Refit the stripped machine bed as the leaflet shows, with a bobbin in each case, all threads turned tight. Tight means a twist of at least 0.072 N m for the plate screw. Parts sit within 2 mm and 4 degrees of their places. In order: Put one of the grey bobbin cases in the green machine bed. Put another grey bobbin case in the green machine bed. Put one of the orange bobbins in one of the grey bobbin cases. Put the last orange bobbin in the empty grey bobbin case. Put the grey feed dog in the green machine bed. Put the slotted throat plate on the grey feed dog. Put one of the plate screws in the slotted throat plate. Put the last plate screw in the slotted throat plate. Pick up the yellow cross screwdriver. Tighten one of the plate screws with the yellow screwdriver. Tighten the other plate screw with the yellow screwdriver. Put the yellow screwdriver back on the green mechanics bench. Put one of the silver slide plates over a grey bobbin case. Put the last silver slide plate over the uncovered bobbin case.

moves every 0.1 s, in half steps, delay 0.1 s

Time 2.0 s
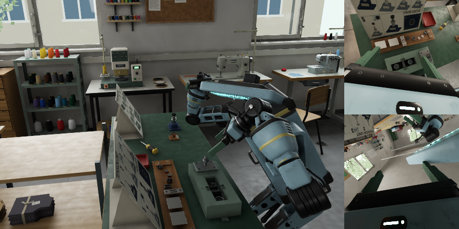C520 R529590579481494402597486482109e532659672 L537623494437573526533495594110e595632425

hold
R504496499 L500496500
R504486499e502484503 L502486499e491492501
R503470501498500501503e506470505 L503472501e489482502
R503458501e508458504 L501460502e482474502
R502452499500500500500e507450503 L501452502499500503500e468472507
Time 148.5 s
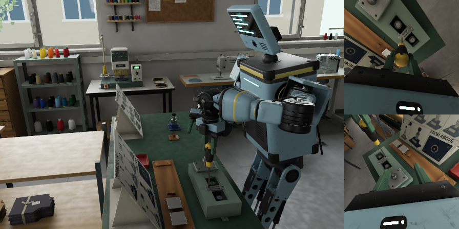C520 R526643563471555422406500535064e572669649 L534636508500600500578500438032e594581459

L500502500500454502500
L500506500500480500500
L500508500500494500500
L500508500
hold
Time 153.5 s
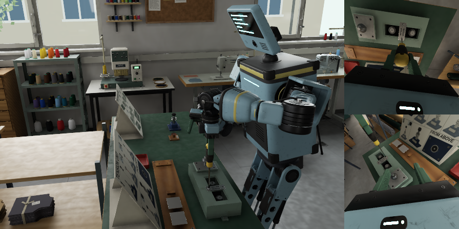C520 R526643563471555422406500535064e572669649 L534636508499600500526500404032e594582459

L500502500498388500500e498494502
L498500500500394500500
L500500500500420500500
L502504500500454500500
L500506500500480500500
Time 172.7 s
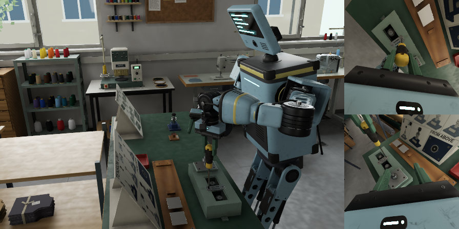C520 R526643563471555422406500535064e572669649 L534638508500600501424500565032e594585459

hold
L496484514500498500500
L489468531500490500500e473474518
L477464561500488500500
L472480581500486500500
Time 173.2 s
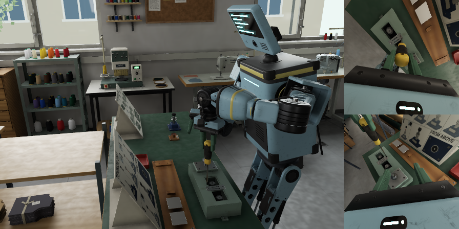C520 R526643563471555422406499535064e572669649 L532633515501600501421500561032e588581462

L469490588500484500500
L467490586500480500500
L469490586500480500500e437480560
L471490589500480502500e440478562
L477490590500480502500e446482563
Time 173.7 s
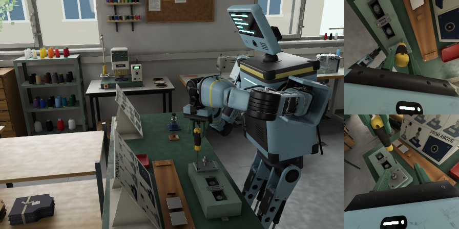C520 R526643563471555422406499535064e572669649 L523630539500600500411500546032e570576478

L487492589502480500500e453488562
L505492588502486500500e464486555
L523500580500492500500
L525500564500496500500
L518498545
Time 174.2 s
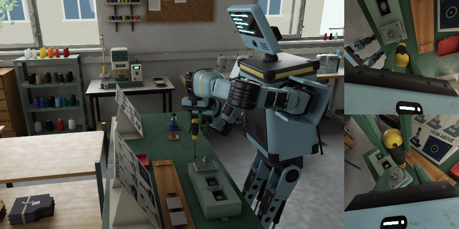C520 R526643563471555422406500535064e572669649 L525629561501600500406500535032e560573492

L509500524
hold
hold
hold
R500500500500500500460
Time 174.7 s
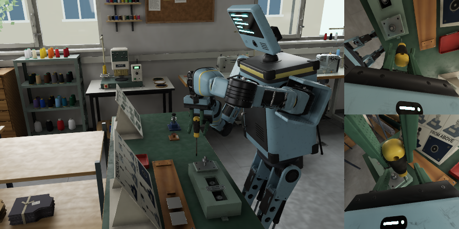C520 R526643563471555422406500535064e572669649 L526629564501600501406501535032e559573494

R500500500500500500460
R500500500500500500460
R500500500500500500473
hold
hold
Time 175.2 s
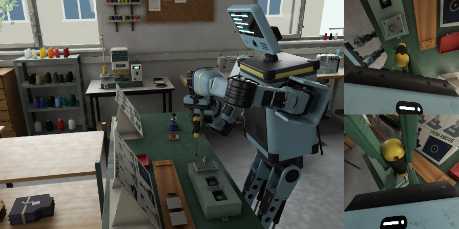C520 R526643563471555422406499535028e572669649 L526629564501600501406501535032e559573494

hold
hold
L500500500500500502536
hold
hold
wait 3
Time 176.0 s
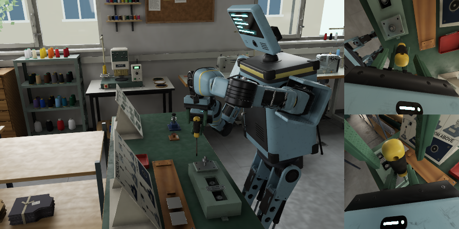C520 R526643563471555422406500535028e572669649 L526629564500600501406500535068e559573494

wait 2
L500486500
L500464500
L497442495
L494428489e514464498
R490506511508496501500e497498495 L487438466
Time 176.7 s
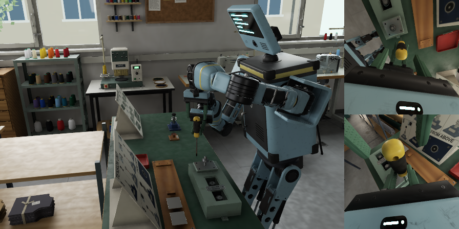C520 R526643563471555422406500535028e572669649 L526617563500600501406500535068e560568494

R471520530520490503500e482492495 L477468436
R455530548532484503500e458480512 L468494416
R443536558540482504500e434466535 L467500410
R438538566542480506500e423454554 L466498414
R440542568544480504500 L469502419
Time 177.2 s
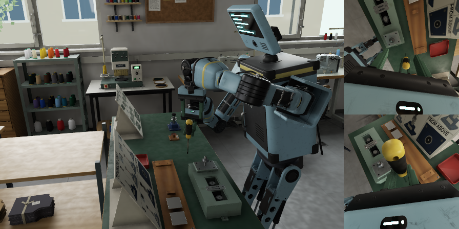C520 R514651576479575437402488518028e559662655 L518613542500600501406500535068e567569483

R440540568544480504500 L474502429
R438538568544478506500 L480500443
R440540566544478506500e448446539 L487500464
R440538566544480504500e445434547 L494500487
R437538570544480504500e452434539
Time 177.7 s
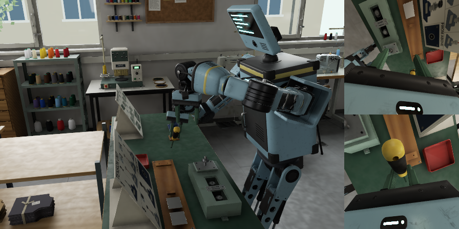C520 R497663594485594470402482491028e544647666 L513613529500600501406500535068e570571479

R438538568542480506500e459436530
R440540566544480506500e467446517
R440540566544480506500e471450508
R440540566544480506500e473452502
R438538568542480506500
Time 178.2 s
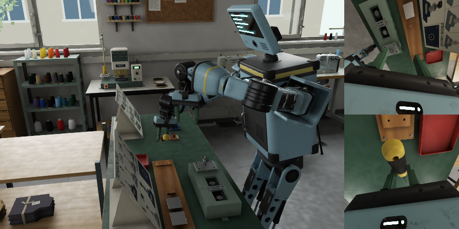C520 R480674613482598507408486465028e534632670 L513613529500600501406500535068e570571479

R440538566544478506500
R440542562549476507500 L500500500500500498500
R448548555544478506500e488480472
R459556543528486504500e493490479
R471558530512494504500
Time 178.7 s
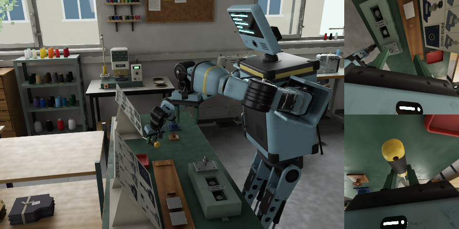C520 R465687630474588539417500445028e531627664 L513613529501600501406500535068e570571479

R488550510
R500532498500498500500
R503514496
hold
hold
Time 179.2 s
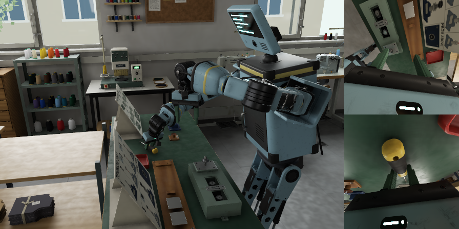C520 R463694631473588540417500444028e532629662 L513613529501600501406500535068e570571479

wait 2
R500500500500500500528 L497510493497504504516
L492522485493510507500
L489538478490518513500
L487552476488526516500e513514482
L486562472487528518500
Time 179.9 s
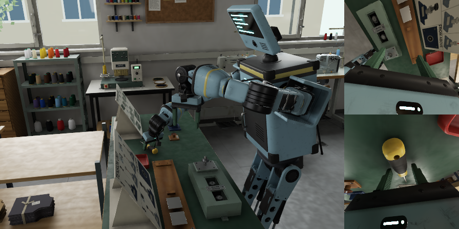C520 R463694631473588540417500444056e532629662 L511619526493600495411496545084e572574476

R502496500 L484564469487526518500
R502480500 L484566469485526518500
R502458500 L484566471485528518500
R507436509 L486566470485528518500
R517426521 L486568470487526518500
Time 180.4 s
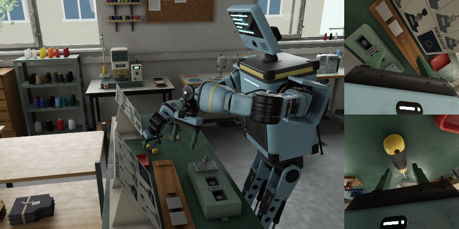C520 R464688631473588540418500443056e531626666 L507638517474596486427490567084e576583470

R529426535 L486568472487526518500e519526481
R536428544e502466571 L484568471485528518500
R538434546e504458569 L484566471485528518500
R536440542e507462562 L486566470487526518500
R532454533e507468548 L486566470487526518500
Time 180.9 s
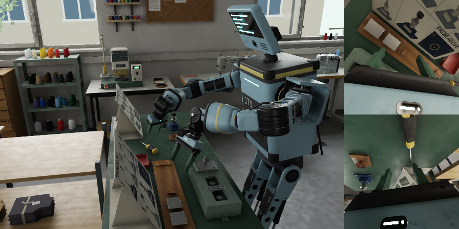C520 R472668641472587540418500443056e532617684 L502656509454587482448490585084e581591465

R523468526e503468533 L484568469485526518500
R510482514e502478516 L482566469485526518500
L484566471487528518500
L488560474487528518500
L491550478488524516500
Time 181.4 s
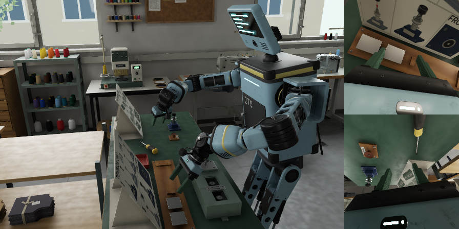C520 R476662646473588540418500443056e532613689 L498675500436575485473496596084e586601463

L492542483492514511500
L494536487497506506500
L495522493
hold
hold
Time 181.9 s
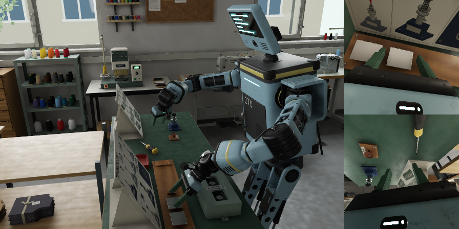C520 R476662646473588540417500444056e532613689 L496684497430570488482499598084e587606463

L500500500500500500500
L500502500
L500510500500502500500
L500518502
L500518502
L500512500
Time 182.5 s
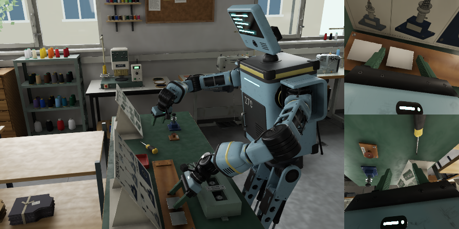C520 R476662646473588540417500444056e532613689 L496687497430570489483499599084e586608463

hold
hold
hold
L500500500500500500482
hold
hold
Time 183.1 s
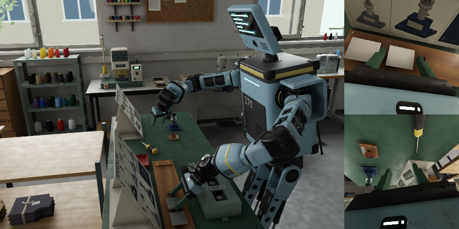C520 R476662646473588540417500444056e532613689 L496688497429570489483499599071e586608463

hold
hold
L500500500500500500493
L500500500500500500504
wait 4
L500488500
L500472500
L505454505
L519446511
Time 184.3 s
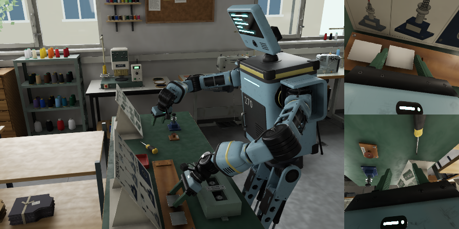C520 R476662646473588540417500444056e532613689 L496682497429570489483499599071e587605462

L545454525500500498500
L571474539501500494500
L582486546501500494500
L584492547501500494500e520496491
L586494547501500492500e515498492
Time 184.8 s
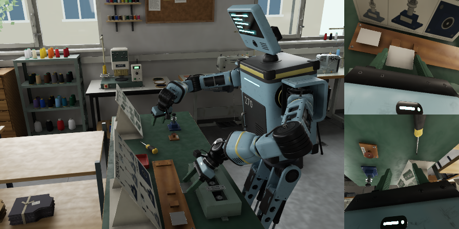C520 R476662646473588540417500444056e532613689 L515675507433573489483499599071e594602458

L584494547501500492500e511504494
L584498547501500492500e507508497
L577498543501500494500e502510500
L558506533501500496500e497512504
L537516522e493514503
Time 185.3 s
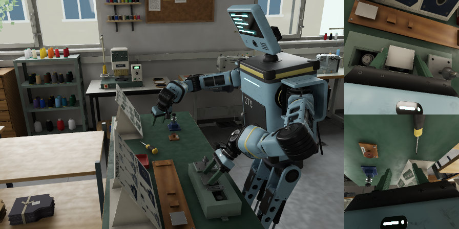C520 R476662646473588540417500444056e532613689 L536675519437577490484500599071e596604458

R500500500 L517510511
L506504503
hold
hold
L498502502
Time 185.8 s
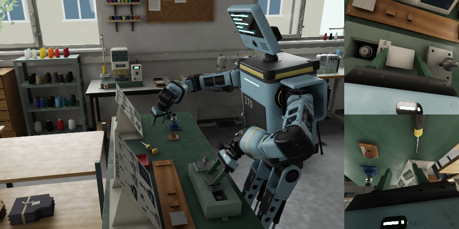C520 R476662646473588540417500444056e532613689 L538676520437577490484500599071e595605458

L498504502
hold
L500502500
L500504500
L500506500
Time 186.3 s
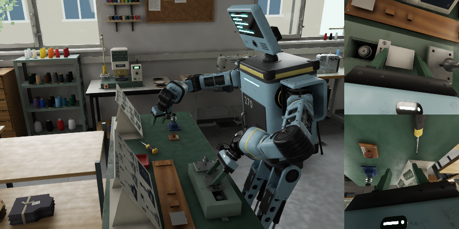C520 R476662646473588540417500444056e532613689 L538677521437577490484500599071e595606458

L500504502
L498504500
L498502500
hold
hold
L500502500502500498513
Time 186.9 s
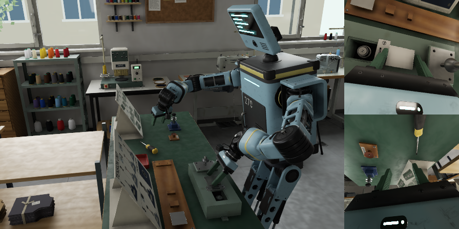C520 R476662646473588540417500444056e532613689 L537678521437577490484500599071e594606459

hold
hold
L500502498500500500500
hold
R500500500
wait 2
L500490498500500500506
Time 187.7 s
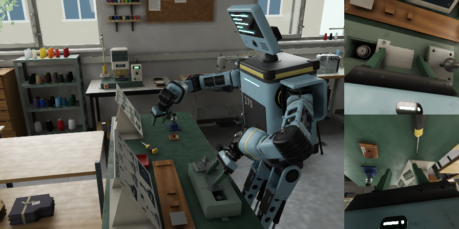C520 R476662646473588540417500444056e532613689 L537678521437577490484500599084e594606459

L497478493
L479478477500500502500
L464488456
L450498438499500504500
L440502427499500506500
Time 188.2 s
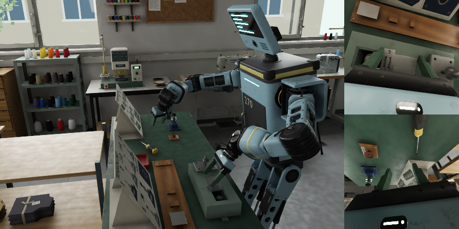C520 R476662646473588540417500444056e532613689 L530674512436576490484500599090e600602456

L437502422499500506500
L437502422499500506500
L439502422499500506500
L439502422499500506500
L439502422499498506500e494490501
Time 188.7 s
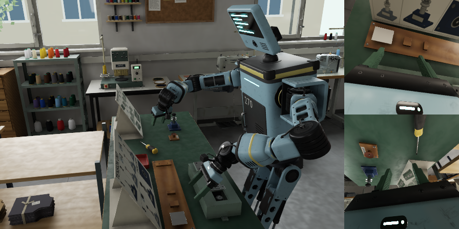C520 R476662646473588540417500444056e532613689 L513675490432573489484499599090e605600454

L438506424499498506500
L444518429499500504500
L452534438499500504500
L473542466
L493542491
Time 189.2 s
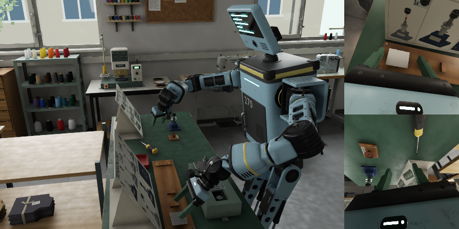C520 R476662646473588540417500444056e532613689 L499681473429570489483499599090e599602456

L502528500
hold
hold
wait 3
L500510502
L498518502
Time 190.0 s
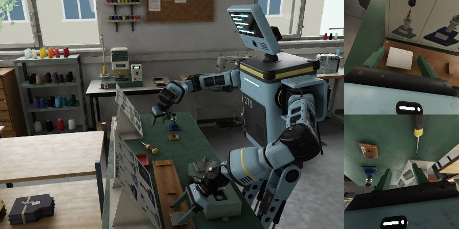C520 R476662646473588540417500444056e532613689 L500684473429570488483499599090e598604457

L498518500
L500510498
L500504500
hold
hold
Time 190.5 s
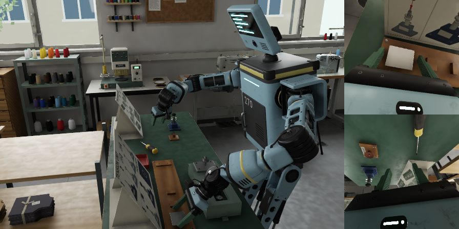C520 R476662646473588540417500444056e532613689 L499688473429570488483499599090e597606457

hold
L500500500500502500477
hold
hold
hold
hold
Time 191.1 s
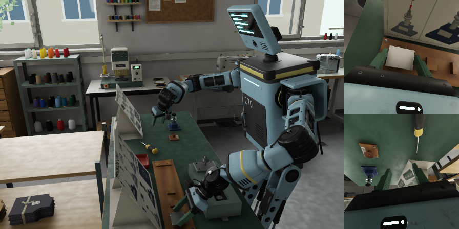C520 R476662646473588540417500444056e532613689 L499688474429570489484499599071e598606457

L500500500500500500493
L500500500500500500504
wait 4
L500488500
L502474500
L508454503
L517446507
L543454522501500496500
L571474537501500494500
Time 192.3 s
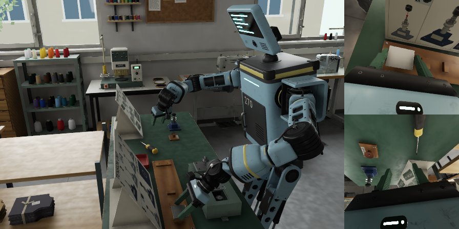C520 R476662646473588540417500444056e532613689 L502678475429570489484499599071e604600454

L583486540501500494500
L587492543501500494500
L587494543501500494500
L585494543503500494500
L583496542503500492500
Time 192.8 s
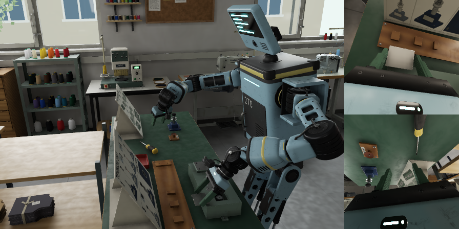C520 R476662646473588540417500444056e532613689 L526674486434574489484499599071e619600451

L577498538501502492500
L558506529
L538514520500500498500
L517512509
hold
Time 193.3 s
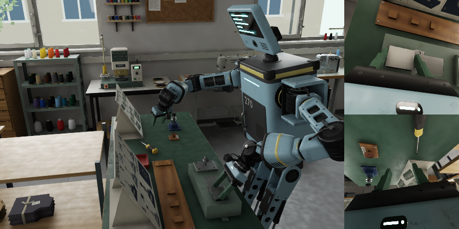C520 R476662646473588540417500444056e532613689 L542676494437577490484499599071e626600450

hold
hold
L500502500
L500504502
L500506502
L498506500
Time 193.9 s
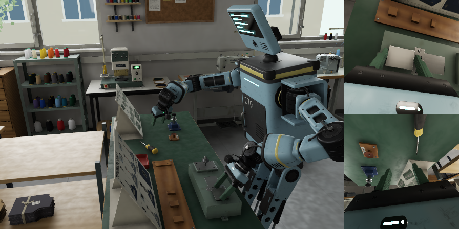C520 R476662646473588540417500444056e532613689 L542677495437577490484499599071e625601450

L498506500
hold
hold
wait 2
L500502500500500500513
hold
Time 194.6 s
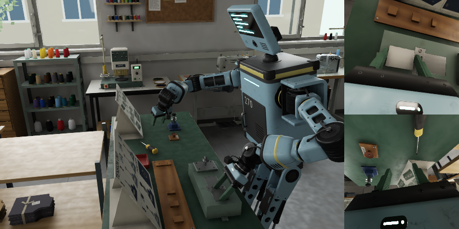C520 R476662646473588540417500444056e532613689 L541678494437577490484500599071e624601451

hold
hold
hold
hold
L498482500
L498460498
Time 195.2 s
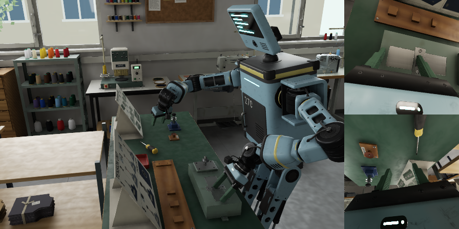C520 R476662646473588540417500444056e532613689 L542678494437577490484500599084e625601450

L501442480
L505436462
L508438447
L509442439
L509446437e573502511
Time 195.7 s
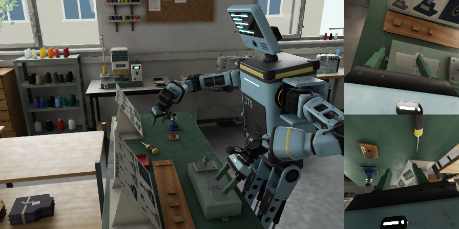C520 R476662646473588540417500444056e532613689 L543661485437577490484499599084e642597451

L509450439e561508513
L507460453e545510511
L503470466e529502506
L503490482
hold
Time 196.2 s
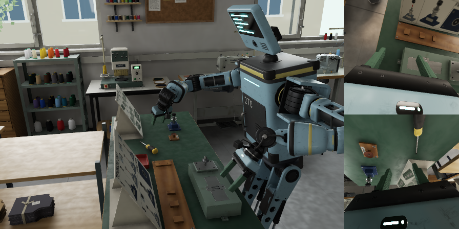C520 R476662646473588540417500444056e532613689 L545651473437577491484499599084e653598454

hold
hold
hold
hold
hold
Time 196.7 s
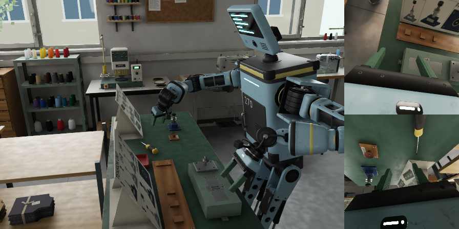C520 R476662646473588540417500444056e532613689 L545650472437577491484499599084e653598454

hold
hold
hold
hold
